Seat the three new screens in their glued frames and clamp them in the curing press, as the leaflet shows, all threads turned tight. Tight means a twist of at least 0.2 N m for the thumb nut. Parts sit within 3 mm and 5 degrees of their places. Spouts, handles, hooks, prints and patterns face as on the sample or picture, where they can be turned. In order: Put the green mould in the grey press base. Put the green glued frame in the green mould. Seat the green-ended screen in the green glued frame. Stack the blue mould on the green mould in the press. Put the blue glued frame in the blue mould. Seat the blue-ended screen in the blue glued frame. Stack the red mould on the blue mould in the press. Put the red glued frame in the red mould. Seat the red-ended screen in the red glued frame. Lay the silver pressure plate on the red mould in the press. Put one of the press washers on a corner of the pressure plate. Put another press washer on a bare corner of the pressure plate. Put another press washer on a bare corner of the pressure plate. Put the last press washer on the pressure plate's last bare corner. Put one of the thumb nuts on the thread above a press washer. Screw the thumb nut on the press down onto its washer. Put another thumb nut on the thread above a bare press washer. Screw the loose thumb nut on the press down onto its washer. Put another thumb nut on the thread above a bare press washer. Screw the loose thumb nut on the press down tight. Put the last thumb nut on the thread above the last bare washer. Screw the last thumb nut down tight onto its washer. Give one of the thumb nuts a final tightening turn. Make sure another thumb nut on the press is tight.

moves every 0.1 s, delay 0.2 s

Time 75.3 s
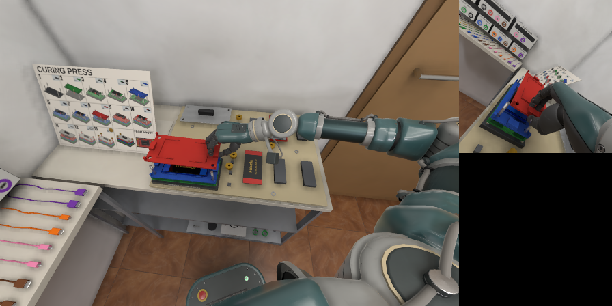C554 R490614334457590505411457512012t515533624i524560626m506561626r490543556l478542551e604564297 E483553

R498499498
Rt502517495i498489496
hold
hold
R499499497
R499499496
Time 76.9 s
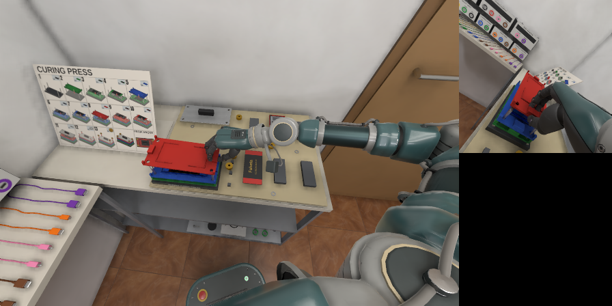C554 R489616331456589507411455512012t515533624i524560626m506560626r490543556l478542551e604564296 E483553

R498502498
hold
hold
hold
hold
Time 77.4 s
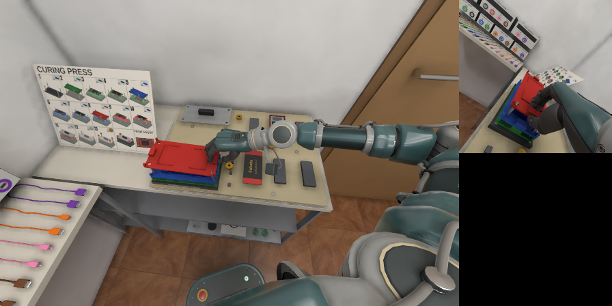C554 R489618330456589507411455512013t515533624i524560626m506560626r490543556l478542551e604565296 E483553

hold
R498499498500500499500
R498499499500500498500
R498500499500500497500
R498500499500500497500
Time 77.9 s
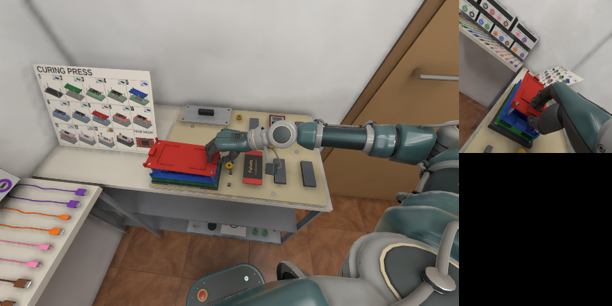C554 R489618331457590507411456512013t515533624i524560626m506560626r490543556l478542551e604564296 E483553

R498499498500500497500
R499499498500500498500
R499499498500500499500
hold
hold
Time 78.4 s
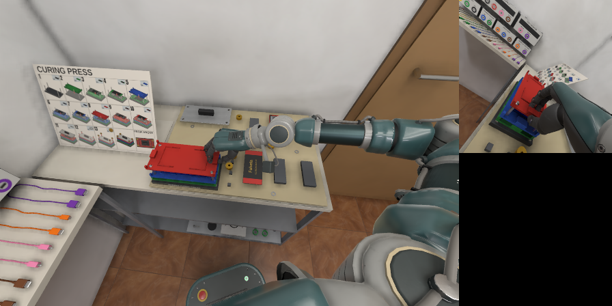C554 R489618331462592506409461512012t515533624i524560626m506560626r490543556l478542551e603563298 E483553

hold
R498500498
hold
R499502498
R499504498
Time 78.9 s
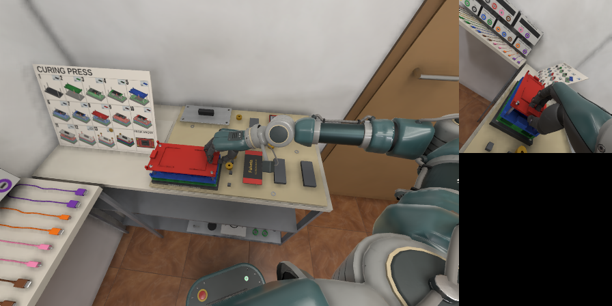C554 R489618331462592506408462512012t515533624i524560626m506560626r490543556l478542551e603563298 E483553

R499504498
R498504498
R498505498
R499505498t502517495i497488496
R499504499
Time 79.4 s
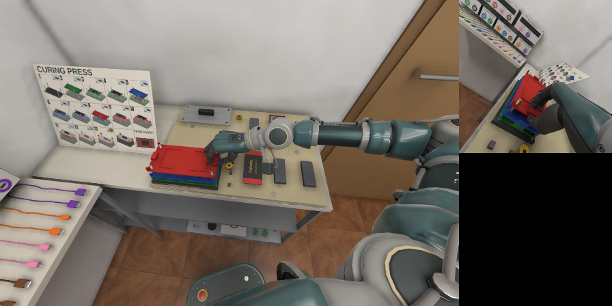C554 R489621330462592506408462512012t515533624i524560626m506560626r490543556l478542551e602564299 E483553

R499504499
R498505498
R499505498t503516495i499489496m500490495
R499503498500500499500t501508498i500495498m500495498
Rt500499500i499500500m499500500
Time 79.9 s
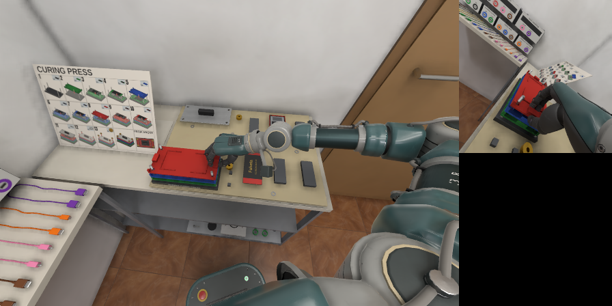C554 R489624330462592506408462512013t515533624i523560626m506560626r490543556l478542551e602565299 E483553

R498498498i499501500m500501500
Rt500498500i499502500m500502500
Rt500499500i500502500m500502500
Rt500497500i500503500m500503500
Rt500495500i501505500m500505500r500499502l500499501
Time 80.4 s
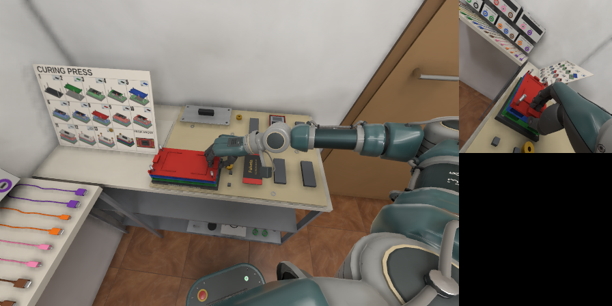C554 R489625330463593506408463512018t515530625i522563626m506563626r490543556l478542551e601565299 E483553

Rt500496499m501504499r500498506l501498505
Rr500499505l500499504
Rr500499503l501498504
R499495499t501500500i500500499r500498504l501498503
R500489499i500501499m500501500l501499503
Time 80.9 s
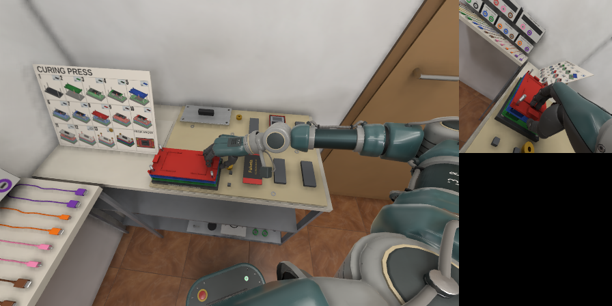C554 R489625330463593506408462512027t514526624i523567626m506567625r490541561l478540555e601565299 E483553

R505480503500500499500t500494501i500507500m500506500e505489496
R513472511500500496500t500488500i500512500m500512500r500500502
R524479521500499494500t500484500i500516500m500516500l500500501
R534495531499500493500t500482500i500517500m500517500r500501501l500500501
R540506536498500493500t500484500i500515500m500515500r500501501
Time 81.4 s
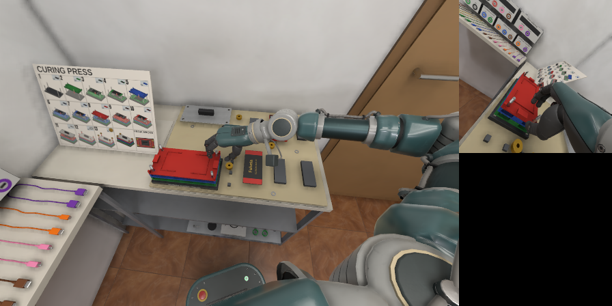C554 R493615334466594506407466512044t515518624i523576625m506576625r490539565l479539558e603561298 E483553

R542510538499500493500
R541511537499500493500
R541511537499500493500
R541511537499500492500e494499508
R541511537499500492500e492500510
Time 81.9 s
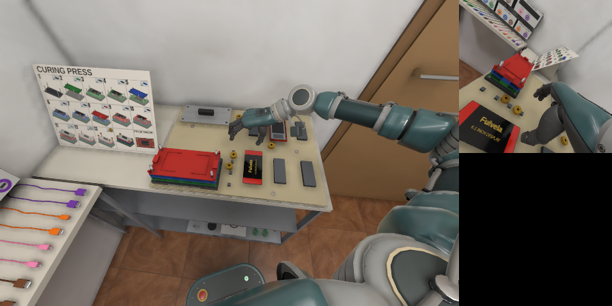C554 R516619354478598503403478513079t515500624i523594625m507594625r490540566l478539559e605561295 E483553

R541511537499500492500e489502513
R542511537499500493500e487505514
R539510535500500493500e484503518
R535510531500500493500
R527506524500500494500
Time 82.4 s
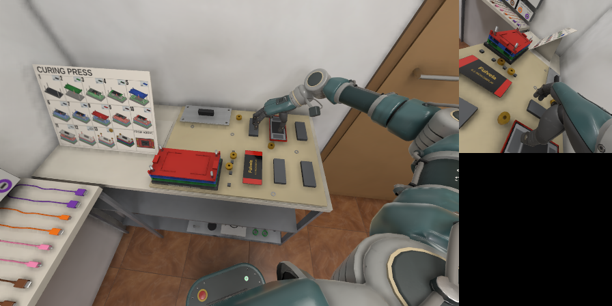C554 R542627376492600500401492512080t515499624i523594625m507594625r490540566l478539559e598562303 E483553

R518504515500500496500
R509502508
hold
R500499499
hold
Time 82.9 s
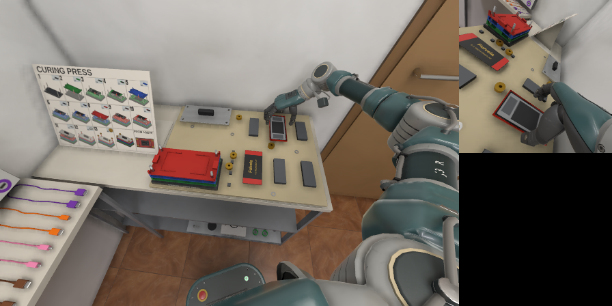C554 R551629384498600500401498512080t515499624i523594625m507594625r490540566l478539559e593564307 E483553

hold
R499500499
R499502499
R500506498
R500510498500501499500
R500513498
R500512498
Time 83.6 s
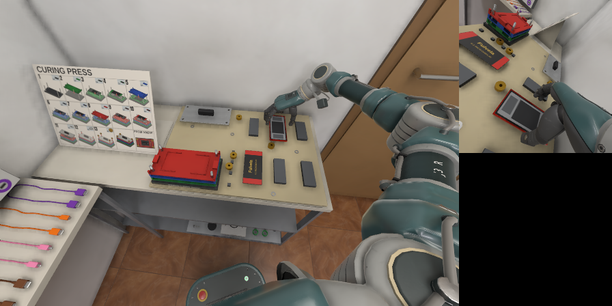C554 R551631384498600500401498512080t515499624i523594625m507594625r490540566l478539559e593564307 E483553

R499508499t500504500i500498500m500497500
R499504499t500509500i500492500m500492500
Rt500513500i500488500m500488500
Rt500512500i500488500m500488500
Rt500502500i500501500m499500500
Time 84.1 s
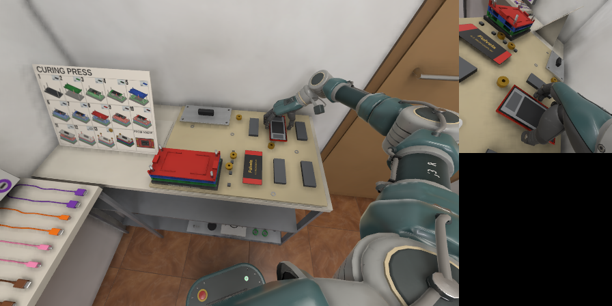C554 R551636384499600500401499513073t515503624i523591625m506591625r490540566l478539559e593566308 E483553

Rt500508500i500501500m500500499r500500499l501500499
Rt501513500i500498500m500498499r500500497l501500497
Rt501513500i500495500m500495499
Rt501512500i500493500m500493500r500500497l501500497
R499498499r500500497l501501497
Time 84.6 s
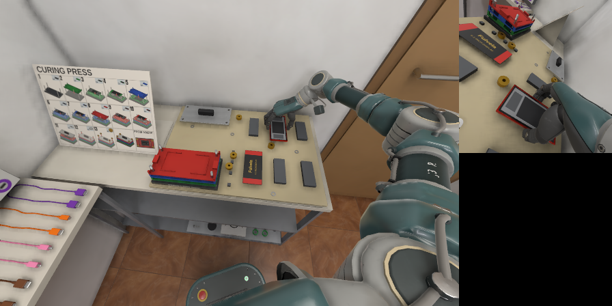C554 R551636384499600500401499513067t515507624i524588625m506588625r490540565l479539558e593566308 E483553

R499492499m500493499
R498483498500502500500r500500497l500500498
R493469495500508500500i499494500r500501497l500500498
R486458491501515500500e519479485
R472459483501521500500
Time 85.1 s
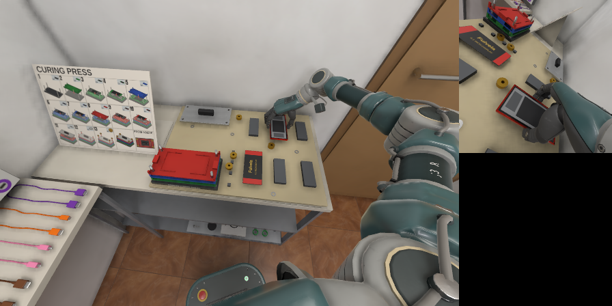C554 R551633384499600500401499514066t515507624i524587625m507587625r490540560l479540554e594565307 E483553

R459468475500523500500r500501498l500501499
R452481471500523500500
R451490471500522501500
R452494471500521501500r499501499l500501499
R453494471500521501500
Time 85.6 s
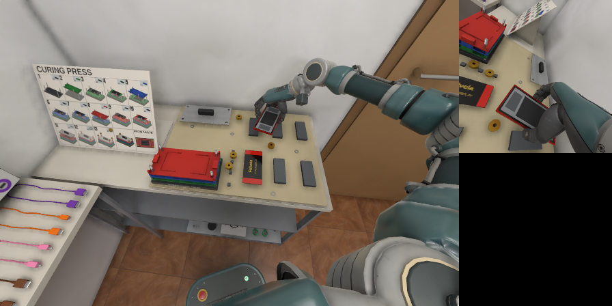C554 R535616375500600501413499549066t515507624i523587625m507587625r490541557l479540552e603556298 E483553

R451494471500522501500
R448495469500523500500
R446494469500524500500
R446494469500525501500
R447494469500525501500
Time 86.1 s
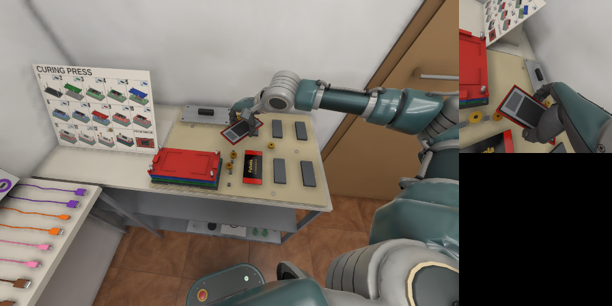C554 R505613358500600502442499581066t515507624i523587625m507587625r490542556l478541551e594555308 E483553

R447494469500524500500
R446494469500524500500
R446496468500524500500e421498529
R453506471500523500500t499513500m500494500r500501499e425501519
R464520478500521500500e438513509
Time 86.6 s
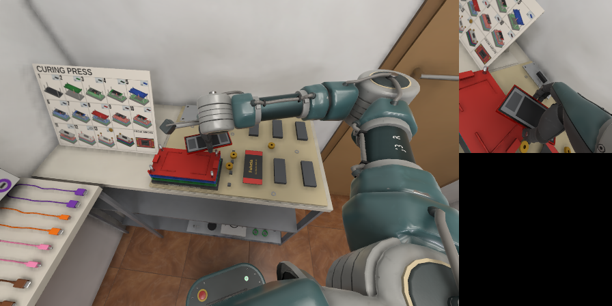C554 R479610343500600502479498598066t515507624i523587625m507587625r490542556l478541551e567557324 E483553

R478527486500517500500
R491524493500510500500
R498514498
hold
R499500499
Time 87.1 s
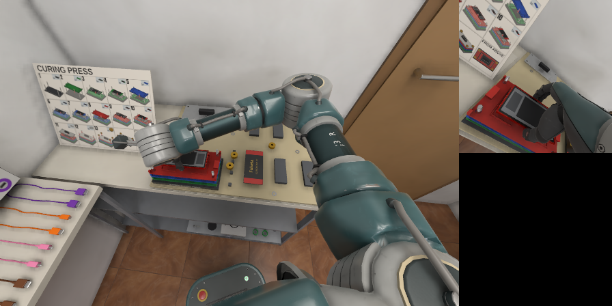C554 R463620333501600502513498599066t514507625i523587625m507588625r490543556l478541551e539563329 E483553

R499499499500500500500t501512499
hold
hold
hold
hold
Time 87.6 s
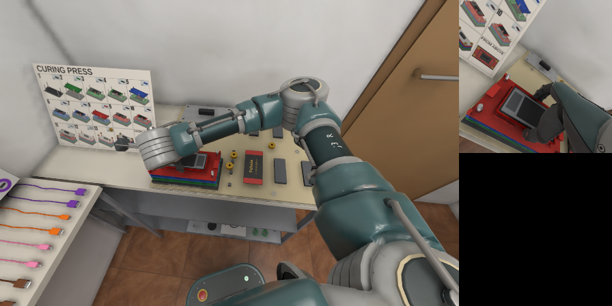C554 R463621333501600502513498599066t514507624i523587625m507588625r490543556l478541551e539564329 E483553

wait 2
R500502499500501499500
R500505499
R499506499t502512500
R499504499t502509500i500495500m500495499
Rt500503500i500498500m500498500
Rt499500500i500501500m500501500
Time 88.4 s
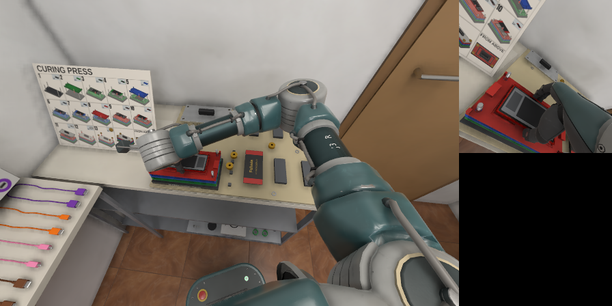C554 R463624334502600502514498599066t515507624i523587625m507588626r490543556l478541551e538565329 E483553

Rt499499500i500502500m500502500
Rt499499500i500502500m500502500
Rt500498500i500503500m500503500
Rt500495500i500505500m500505500r500499501l500499501
Ri500503500m500503500r500499502l501497503
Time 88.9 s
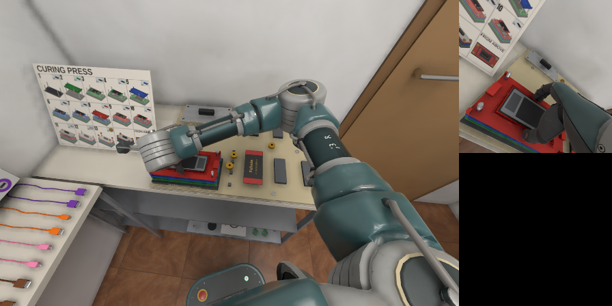C554 R463624334502600502514498599070t515505624i524589625m507590625r490543556l478541551e538566329 E483553

Rr500498506l501498505
R500498499r500499504
R500493499
R502486499500498499500t500501500r500499505l500500504
R509477499500489499500i500499500m500499500r500500502l500499503
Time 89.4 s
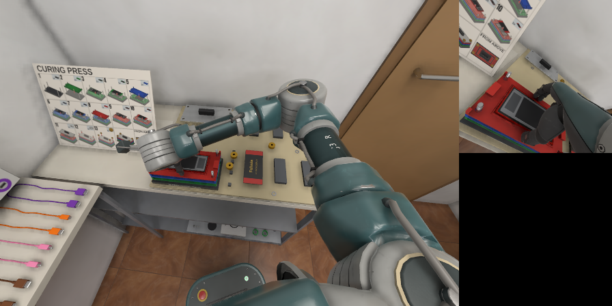C554 R463623334502600502514498599078t515500624i524593625m507593626r490541561l479539555e538565329 E483553

R518471499500480500500r500500502l500500502e539477499
R532476501500473500500r500500502l500500501e563478493
R543487502500470500500e579485483
R548495501500469500500e585491472
R549498500499469500500
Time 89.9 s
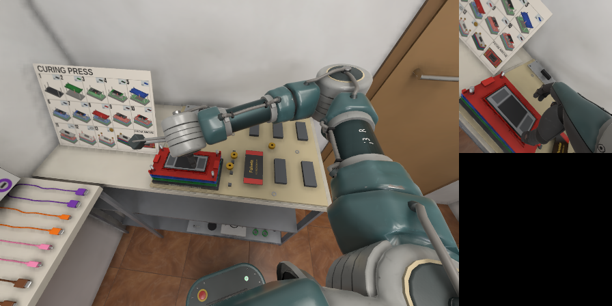C554 R474612334502600502481498598077t515501624i524592625m507592626r490540565l478539559e555557328 E483553

R548500501499469500500
R548501502500470500500
R546501502500471500500
R543502502500472500500e543496452
R539509502500473500500
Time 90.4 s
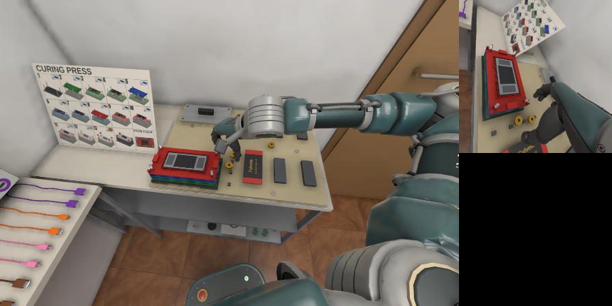C554 R500611335500600501431499572077t515501624i524592625m507592626r490540566l478539559e596554306 E483553

R536518501500473500500
R530526501499473500500
R520533501500473501500
R510534500500477501500
R503525499500486500500
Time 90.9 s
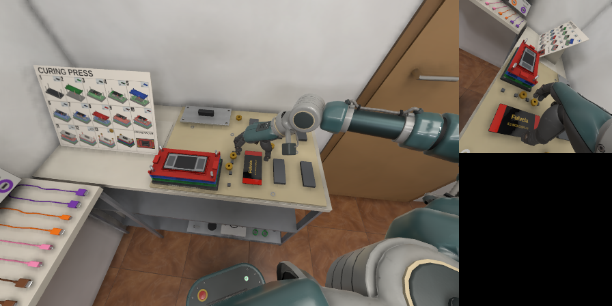C554 R519621337498600500405498530077t515501624i524592625m507592626r490540566l478539559e610555288 E483553

R500513498501494499500
R500505498
hold
R499499499500500500500
R499499499
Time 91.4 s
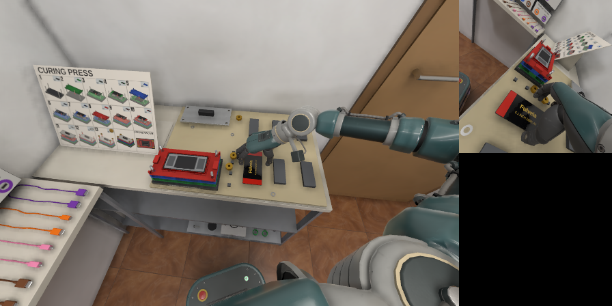C554 R521631337498600500401498513077t515501624i524592625m507592626r490540566l478539559e609558290 E483553

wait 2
R499502499
R498506499
R498511499
R498514499500499500500
R499512498
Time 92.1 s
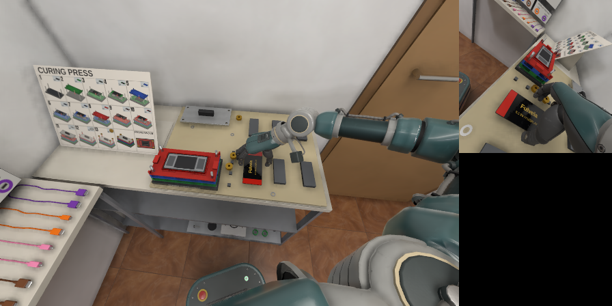C554 R521633337498600500401498513077t515501624i524592625m507592626r490540566l478539559e608558291 E483553

R499508499500500500500t500503500i500497500m500497500
R499504499t500509500i500492500m500492500
Rt500512500i500488500m500488500
R499500498t500512500i500488500m500488500
Rt500501500i500499500m500500499
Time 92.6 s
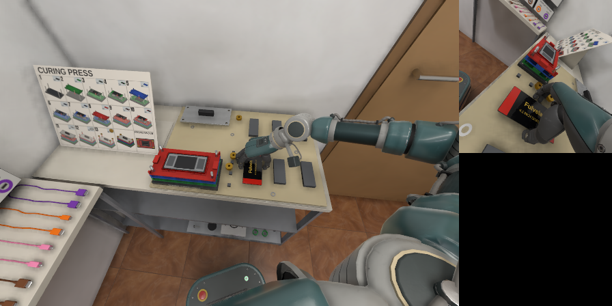C554 R521638337498600500401498512066t515506624i524587625m507587626r490540566l478539559e607560292 E483553

Rt501504500m499501499r500500499l501501499
Rr500500497l501501498
hold
Rm500499500l500500498
R499498499r500501498
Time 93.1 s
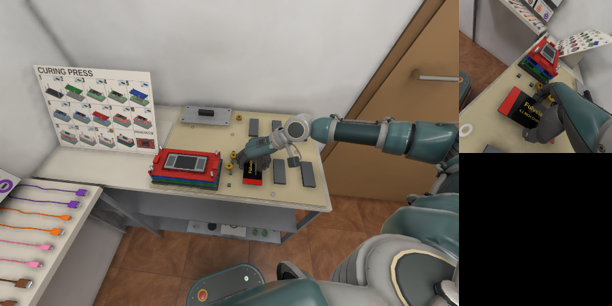C554 R521638336498600500401498512064t515507624i524586625m506586625r490540563l479540557e607560292 E483553

R499493499
R499486499500502500500
R499473499500510500500
R497462499500520500500
R488458498500526499500
R479460498500527499500
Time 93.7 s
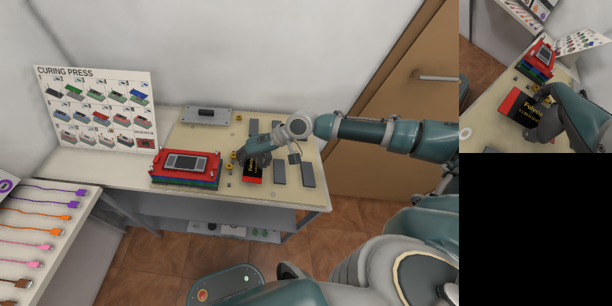C554 R521629336498600500403498523064t515507624i524586625m506586625r490541562l479539556e610557288 E483553

R469471498500527500500
R461483497500527500500t499503500
R456491496500528500500
R451496497500529500500
R448499496500531501500e440504554
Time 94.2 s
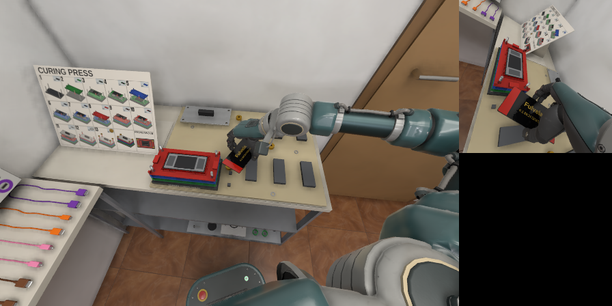C554 R506614336499600500425499566064t515507624i524586625m506586625r490541562l479539556e601556300 E483553

R447499496501532501500
R448500497501532500500
R447501496500531500500e414505535
R451505495500530500500e417502524
R459512495500528500500
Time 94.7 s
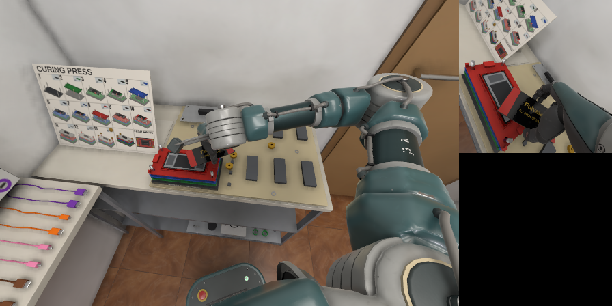C554 R481613335500600501468499595064t514507624i524586625m506586625r490541562l479539556e572558322 E483553

R471516497500522500500
R485516498500513500500
R496512498501505500500
R500506498
hold
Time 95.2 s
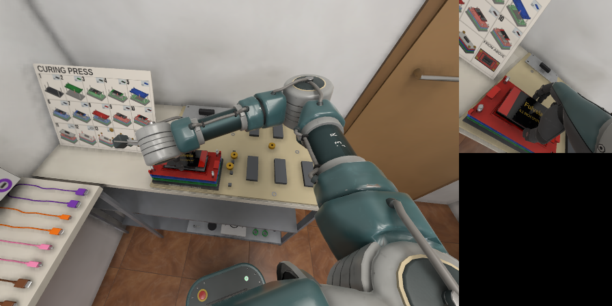C554 R463620334501600501512499599064t514507624i524586625m506586625r490541562l479539556e539564329 E483553

hold
hold
hold
R500501500500500501500
R500503500500500502500
R500504500500501502500
